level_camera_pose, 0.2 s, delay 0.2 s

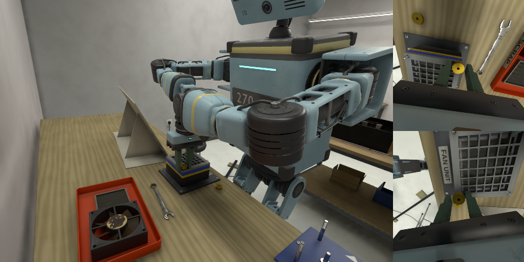R 8 342 741, 1 100 0, -71 0 -70, 30. L -17 340 593, 0 100 0, -84 0 -54, 30. Base. Camera 432, 3 34 94, 100 -8 0
R502585435501600500429500430030 L496585398500600500416500446030 B500500500

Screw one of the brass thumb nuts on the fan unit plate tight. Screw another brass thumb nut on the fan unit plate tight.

R502585435500600500509500400030 L496585398500600500489500401030
